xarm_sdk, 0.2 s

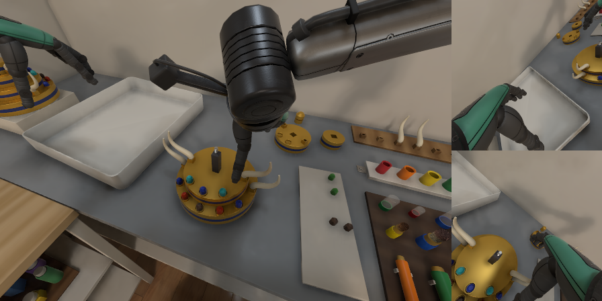R 448 -61 152, -1 0 -100, 93 -37 -1, 96, tips 15 -25 117, 21 119 116, 4 120 117, -12 118 114, -28 114 95. L 563 303 223, 0 0 -100, -79 61 0, 96, tips 15 12 123, 21 -106 124, 4 -106 125, -13 -107 122, -28 -104 102. Base. Head -3 31. Camera 200 -5 406, 70 -4 -72, -5 -100 1
right.set_servo_cartesian([447.6, -60.7, 152.4, -179.7, 0.0, 68.1])
right.set_gripper_position(850)
right.move_thumb(15.0, -24.6, 116.7)
right.move_index(21.1, 118.8, 116.0)
right.move_middle(3.9, 119.5, 117.1)
right.move_ring(-12.4, 118.1, 114.5)
right.move_little(-28.1, 114.0, 95.2)
left.set_servo_cartesian([562.8, 303.1, 222.9, -180.0, -0.2, -127.6])
left.set_gripper_position(850)
left.move_thumb(15.1, 12.0, 123.1)
left.move_index(21.1, -105.7, 124.2)
left.move_middle(4.0, -106.2, 125.3)
left.move_ring(-12.5, -106.9, 121.5)
left.move_little(-28.1, -104.4, 102.2)
base.move(0.0, 0.0, 0.0)
head.move(-3.0, 31.0)

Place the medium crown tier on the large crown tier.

right.set_servo_cartesian([489.1, -100.8, 144.0, -180.1, -0.2, 63.6])
right.move_thumb(15.0, -24.6, 115.7)
right.move_index(21.1, 115.8, 118.0)
right.move_middle(3.9, 117.4, 119.4)
right.move_ring(-12.4, 117.1, 115.5)
right.move_little(-28.1, 113.8, 95.6)
left.set_servo_cartesian([562.7, 303.1, 223.2, -180.0, -0.2, -127.6])
